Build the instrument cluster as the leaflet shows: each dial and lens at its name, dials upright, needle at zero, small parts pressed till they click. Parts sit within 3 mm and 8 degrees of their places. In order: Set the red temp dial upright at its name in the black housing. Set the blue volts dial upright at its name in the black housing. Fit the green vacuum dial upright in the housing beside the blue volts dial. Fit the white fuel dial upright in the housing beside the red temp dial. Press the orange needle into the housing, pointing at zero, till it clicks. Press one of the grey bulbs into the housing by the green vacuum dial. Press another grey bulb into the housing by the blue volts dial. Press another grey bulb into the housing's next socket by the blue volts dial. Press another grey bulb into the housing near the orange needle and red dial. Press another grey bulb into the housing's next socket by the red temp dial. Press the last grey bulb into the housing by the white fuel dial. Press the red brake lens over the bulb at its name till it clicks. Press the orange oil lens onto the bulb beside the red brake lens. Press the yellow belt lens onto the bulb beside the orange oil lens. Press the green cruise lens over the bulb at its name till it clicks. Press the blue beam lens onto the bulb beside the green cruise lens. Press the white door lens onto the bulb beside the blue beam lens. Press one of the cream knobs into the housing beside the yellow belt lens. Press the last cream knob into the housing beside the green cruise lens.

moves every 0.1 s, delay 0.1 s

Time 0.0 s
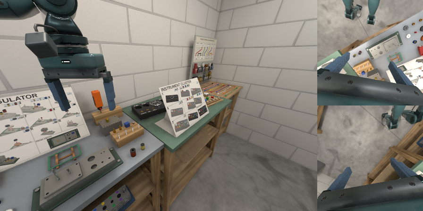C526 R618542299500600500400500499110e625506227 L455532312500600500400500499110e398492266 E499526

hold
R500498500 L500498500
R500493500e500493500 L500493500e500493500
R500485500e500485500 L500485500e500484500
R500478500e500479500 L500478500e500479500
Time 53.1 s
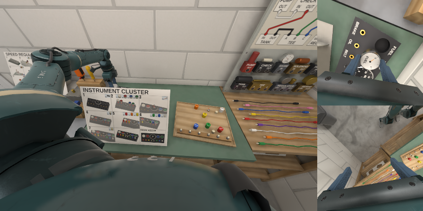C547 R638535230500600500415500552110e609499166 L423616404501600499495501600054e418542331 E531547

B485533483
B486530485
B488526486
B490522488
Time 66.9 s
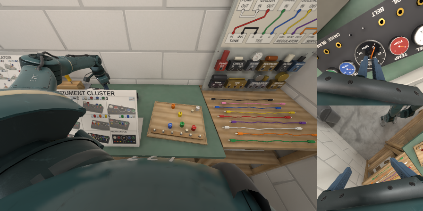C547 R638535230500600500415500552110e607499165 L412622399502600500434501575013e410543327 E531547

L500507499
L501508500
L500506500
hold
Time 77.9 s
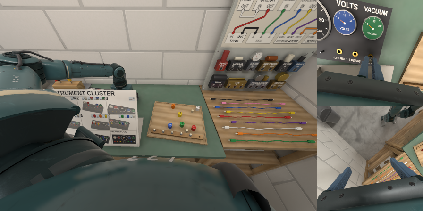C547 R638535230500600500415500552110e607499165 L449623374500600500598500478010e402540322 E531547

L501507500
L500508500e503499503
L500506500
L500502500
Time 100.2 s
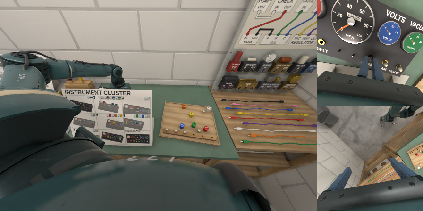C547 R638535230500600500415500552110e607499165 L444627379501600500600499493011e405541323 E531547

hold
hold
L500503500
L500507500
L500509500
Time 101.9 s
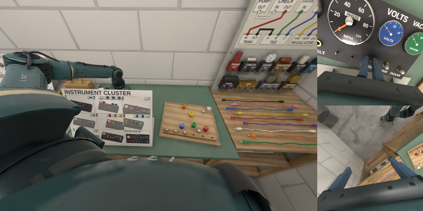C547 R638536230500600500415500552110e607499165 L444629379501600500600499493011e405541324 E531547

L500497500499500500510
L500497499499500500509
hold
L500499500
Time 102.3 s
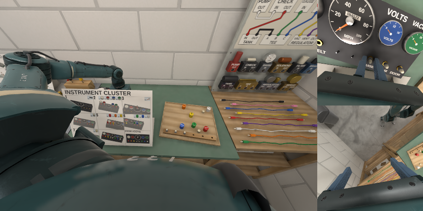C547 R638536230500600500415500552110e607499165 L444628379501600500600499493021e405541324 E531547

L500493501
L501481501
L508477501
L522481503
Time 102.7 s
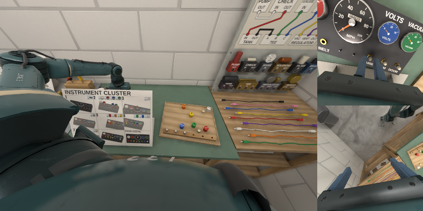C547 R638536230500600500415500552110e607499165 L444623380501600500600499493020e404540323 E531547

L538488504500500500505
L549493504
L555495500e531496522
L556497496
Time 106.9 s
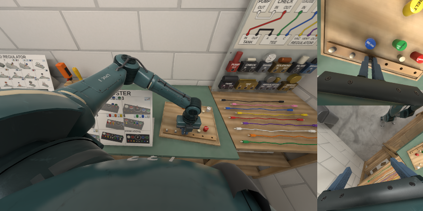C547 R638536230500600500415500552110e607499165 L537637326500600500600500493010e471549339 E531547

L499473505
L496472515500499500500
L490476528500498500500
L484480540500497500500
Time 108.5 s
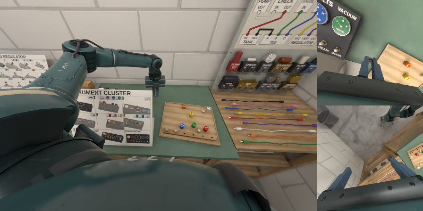C547 R638536230500600500415500552110e607499165 L494615382501600500600499509010e437538340 E531547

L450500522500497501500
L448501519500497501500e477499492
L448501515500497500500e476498490
L446501511501497500500e474498490
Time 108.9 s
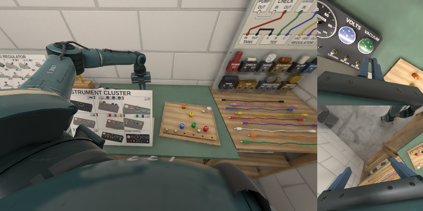C547 R638535230500600500415500552110e607499165 L472615391501600500599499514010e427539336 E531547

L446501507500496500500
L446502504500496500500
L446503501500497501500
L445504498500497501500
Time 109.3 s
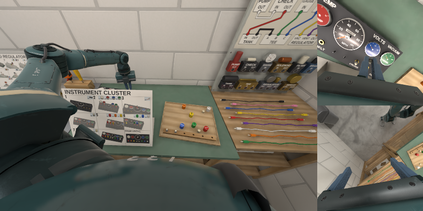C547 R638535230500600500415500552110e607499165 L449616394501600500598499519010e416538331 E531547

L446505495500497500500
L445506492500496500500
L449507489500497500500
L453508487500497500500
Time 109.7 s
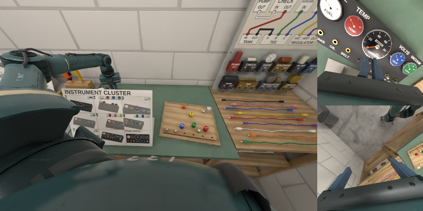C547 R638535230500600500415500552110e607499165 L426618391501600500597499524010e405540324 E531547

L461510488500497500500
L472513490
L483512493500499500500
hold
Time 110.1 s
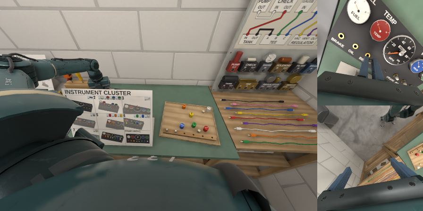C547 R638535230500600500415500552110e607499165 L411623386502600500596499527010e399541318 E531547

hold
hold
hold
hold
L501500501
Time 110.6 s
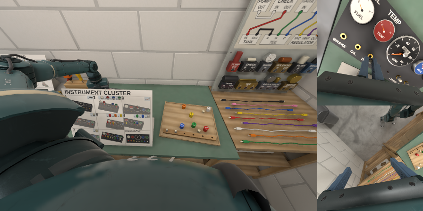C547 R638535230500600500415500552110e607499165 L410624386501600500596499527010e398541317 E531547

hold
L501500500
hold
hold
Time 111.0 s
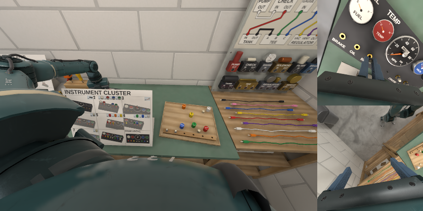C547 R638535230500600500415500552110e607499165 L411624386501600500596499527010e398541317 E531547

L499503500
L499506500
L499509500
L499509500
hold
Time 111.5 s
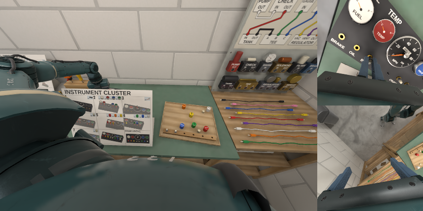C547 R638535230500600500415500552110e607499165 L410626386502600500596498527010e399541318 E531547

L500502500
hold
hold
L500503500
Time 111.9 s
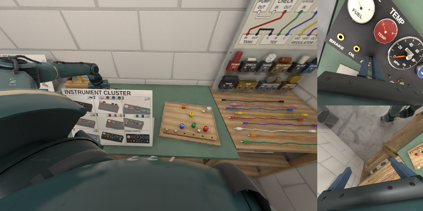C547 R638535230500600500415500552110e607499165 L410627386502600500596498527011e399542318 E531547

L500506500
L500509500
L500511499
L500514499
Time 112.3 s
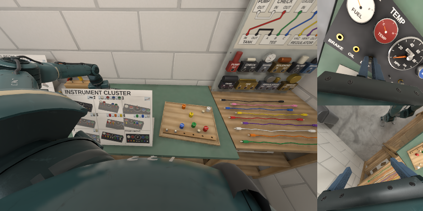C547 R638536230500600500415500552110e607499166 L410628387501600501596498527011e399542319 E531547

L500517499e505501505
L499518499
hold
L499512500
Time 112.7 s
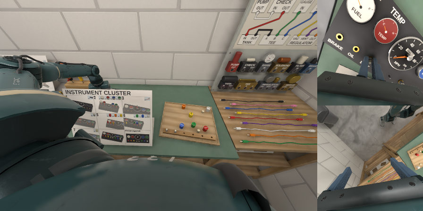C547 R638536230500600501415499552110e606499166 L410629387502600501596498528011e400542321 E531547

L499506500
L500502500
L500499500
hold
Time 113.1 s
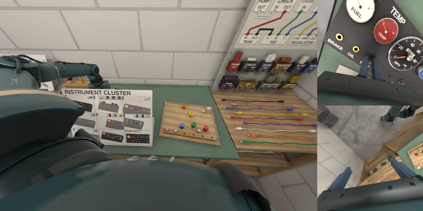C547 R638535230500600500415500552110e607499165 L410629386502600500596499527011e400542319 E531547

hold
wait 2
L500499500500500500510
L500499500500500500509
hold
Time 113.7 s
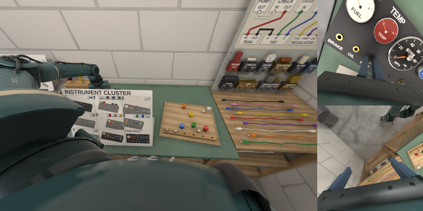C547 R638535230500600500415500552110e607499165 L410629386502600500596498527017e400542319 E531547

hold
L500493500
L500481500
L507477504
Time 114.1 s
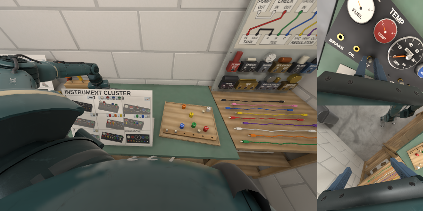C547 R638535230500600500415500552110e607499165 L410626386501600500596499527020e399541318 E531547

L519483512
L534491519499500500505
L544494523
L550496523500500501500
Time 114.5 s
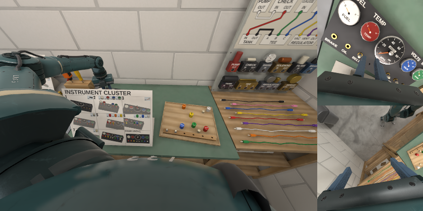C547 R638535230500600500415500552110e607499165 L420620392502600500596499527025e402540321 E531547

L551497520e534498524
L552497518
L553497516
L555499511
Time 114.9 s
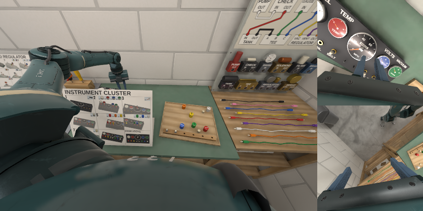C547 R638536230500600500415500552110e607499165 L442618400501600500596499527025e416540332 E531547

L555499507
L555499504
L555500499
L554500493e528497507
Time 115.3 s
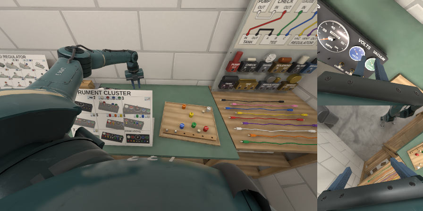C547 R638536230500600500415500552110e607499165 L465617403501600500596500527025e431542338 E531547

L554500488
L552500483
L550502476
L546502471e513496502
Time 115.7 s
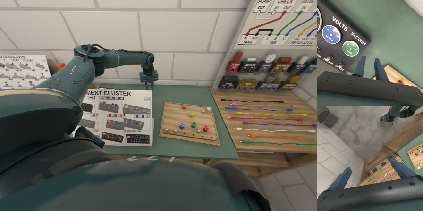C547 R638536230500600500415500552110e607499165 L488618397500600500596500527025e443542340 E531547

L544502466e512495502
L540502462500500499500e508494501
L536503458e507495501
L532503454e507494501
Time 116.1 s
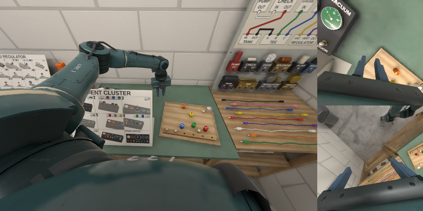C547 R638535230500600500415500552110e607499165 L506618382501600500596499527025e447539341 E531547

L528505452
L525505450
L522506449
L518506448
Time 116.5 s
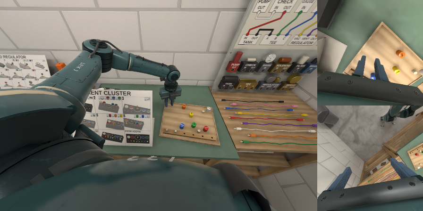C547 R638536230500600500415500552110e607499165 L518621361501600501596499527025e450538341 E531547

L515508447
L512510448e513499501
L509512451
L506513460
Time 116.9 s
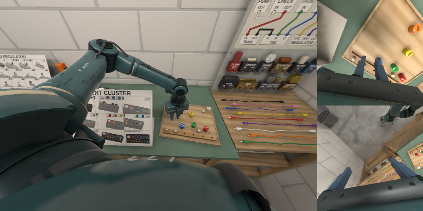C547 R638535230500600500415500552110e607499165 L524624339501600501596499527025e455538341 E531547

L503515471
L501513482
L500507492
hold
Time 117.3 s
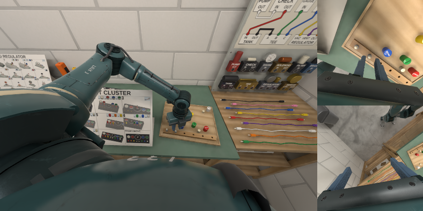C547 R638535230500600500415500552110e607499165 L525629328501600501596499527025e459540341 E531547

hold
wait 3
L499500501
hold
hold
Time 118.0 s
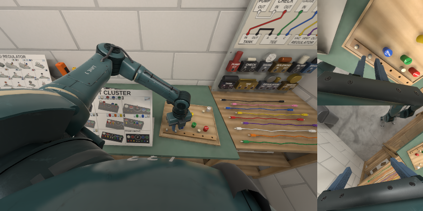C547 R638535230500600500415500552110e607499165 L525630329501600500596499527025e459541341 E531547

hold
L500508499
L500515499
L500517499
L500512500
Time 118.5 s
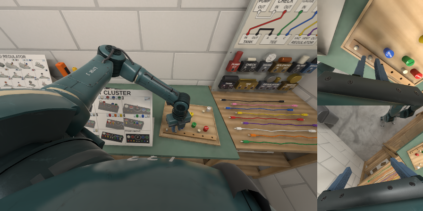C547 R638535230500600500415500552110e607499165 L525633328501600500596499527025e460543341 E531547

L500507500
L500503500
hold
hold
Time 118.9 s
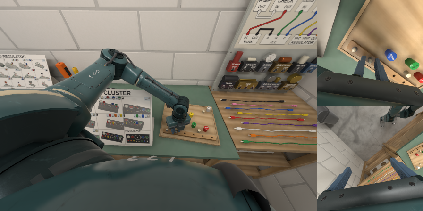C547 R638535230500600500415500552110e607499165 L525636328501600500596499527025e460545341 E531547

L500500500500500500475
hold
hold
hold
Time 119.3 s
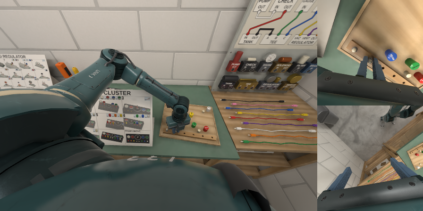C547 R638535230500600500415500552110e607499165 L525636328501600500596499527012e460545341 E531547

L500498500
L500487500
L500476502
L499471510500496500500
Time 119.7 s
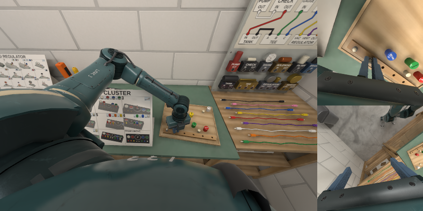C547 R638535230500600500415500552110e607499165 L525634328501600500596499527010e460544341 E531547

L497471521500493500500e489481502
L494474535500490500500
L490478546500488500500
L486483551499487500500
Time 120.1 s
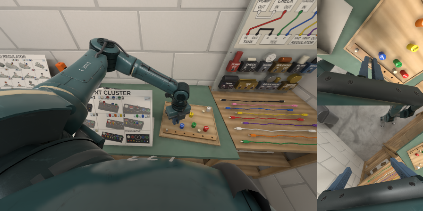C547 R638535230500600500415500552110e607499165 L523622337501600501593499536010e455537342 E531547

L484485553500487500500
L481489552500488500500
L478491551501488500500e489497499
L474493550501488500500e490496499
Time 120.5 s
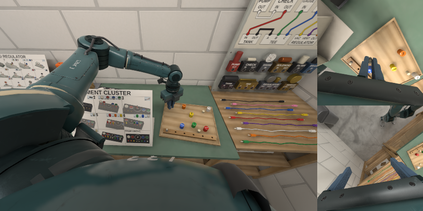C547 R638535230500600500415500552110e607499165 L517616358501600500585499553010e448535341 E531547

L472493548501488500500
L468494546500487500500
L465495543500487501500
L462496541500488501500
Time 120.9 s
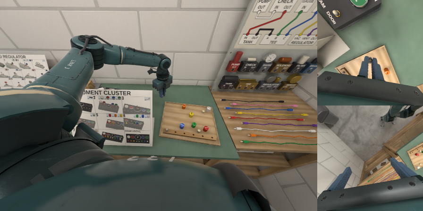C547 R638536230500600500415500552110e607499165 L505613379501600500574499567010e443535341 E531547

L458496538501488500500e490503499
L455498533501488500500e488501498
L452498529501487500500e489501499
L450499524500487500500
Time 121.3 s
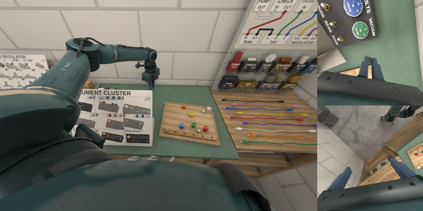C547 R638536230500600500415500552110e607499165 L487611395501600500560499580010e439537340 E531547

L447500520500487500500
L446501514500488500500
L444501510500488500500
L444502505500488500500
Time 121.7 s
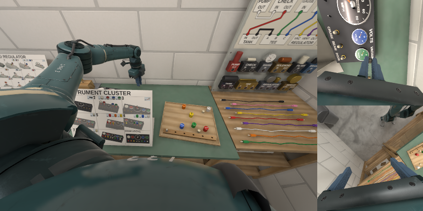C547 R638536230500600500415500552110e607499165 L465611404502600500544499590010e432538338 E531547

L444503500500488501500e475499491
L444504495500487501500e473497489
L445504492500487500500
L445506488500488500500
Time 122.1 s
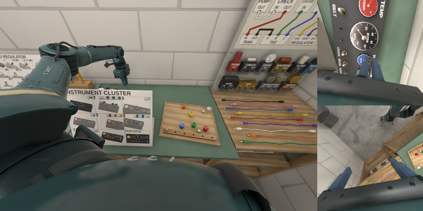C547 R638536230500600500415500552110e607499165 L441613404501600500527499596010e421539334 E531547

L446507485500488500500
L448508482500488500500
L450509480500488500500
L454511479500488500500
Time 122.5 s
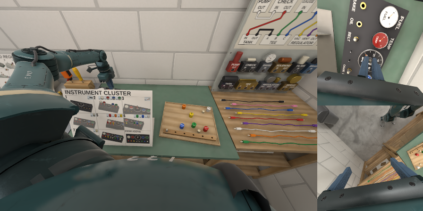C547 R638536230500600500415500552110e607499165 L418616398502600501509499600010e408540326 E531547

L459513480500489500500
L469515484500491500500
L480516488500493500500
L490511494
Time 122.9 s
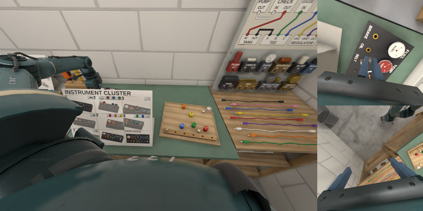C547 R638536230500600500415500552110e607499165 L401621390502600501493499600010e400541319 E531547

hold
hold
hold
hold
L501503500
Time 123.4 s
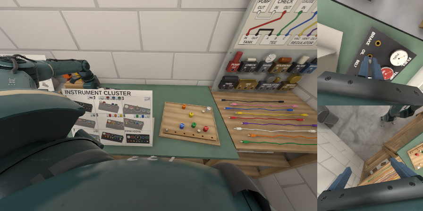C547 R638536230500600500415500552110e607499165 L398624388502600501490499599010e399541318 E531547

L501506499
L500508499
L500508500
L500505500
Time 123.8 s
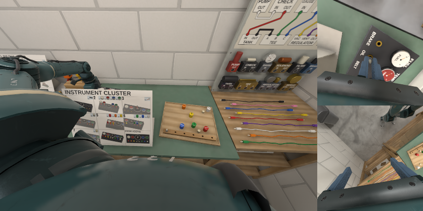C547 R638536230500600500415500552110e607499165 L399627388502600501490499600010e399542318 E531547

L500502500
hold
hold
L499503500
L499507500
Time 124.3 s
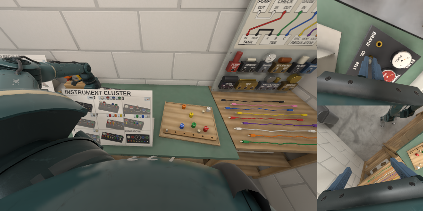C547 R638536230500600500415500552110e607499165 L399628388502600501490499600010e400542319 E531547

L500509500
L500510500
L500513500
L500515500
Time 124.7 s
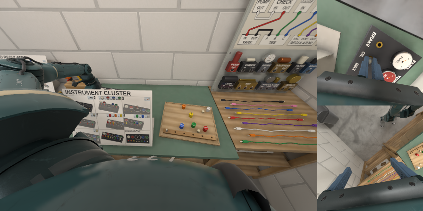C547 R638536230500600500415499552110e607499166 L398629389502600502490498599010e400543320 E531547

L500515500
hold
L500511499
L500505499
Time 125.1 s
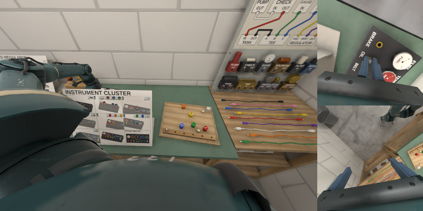C547 R638536230500600501415499552110e606499166 L398629389502600502489499599010e401544321 E531547

L500501500
L500498500
hold
L500497500
hold
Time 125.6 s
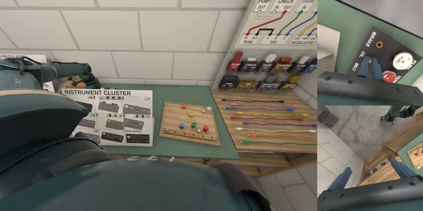C547 R638536230500600500415500552110e607499165 L399629388502600501490499600010e400543319 E531547

hold
L500497500500500500510
hold
hold
hold
